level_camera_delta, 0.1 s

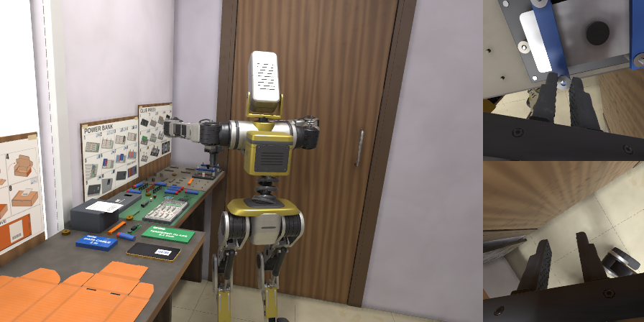R 148 390 1719, 20 92 33, 87 -1 -50, 31. L -132 434 1748, 0 100 0, 60 0 80, 16. Base. Camera 515, 2 23 97, 100 -7 0

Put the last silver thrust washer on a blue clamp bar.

L503504497500500500494
